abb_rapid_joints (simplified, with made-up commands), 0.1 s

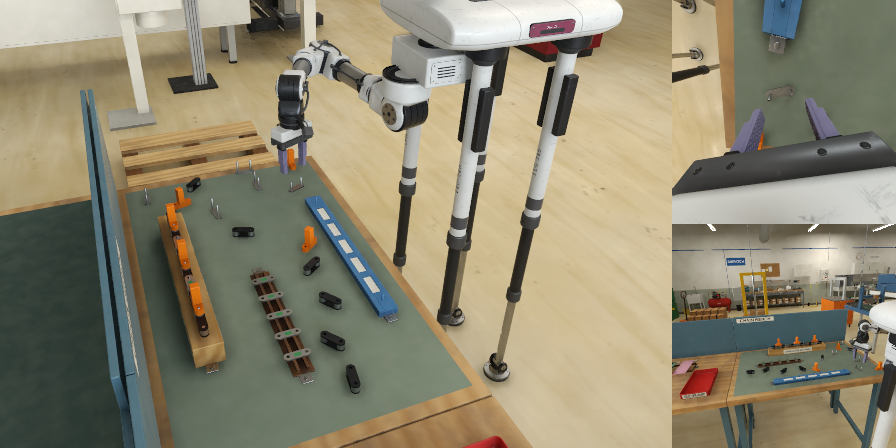R joints 76 97 -75 137 -74 95 -52, 556 -37 937, 0 0 -100, 91 41 0, 58. Torso joints 587. Base. Camera 990 1348 1738, -31 -76 -57, -93 37 1
MoveAbsJ [76.3,96.7,-75.0,136.8,-74.5,94.9,-52.4], v10, fine, tool0;
g_MoveTo 57.9;
Set_torso [587.3];
Set_base [0.0,0.0,0.0];

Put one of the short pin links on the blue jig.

MoveAbsJ [76.7,95.8,-77.1,138.0,-76.5,94.0,-52.0], v100, fine, tool0;
Set_base [-0.2,0.2,0.0];
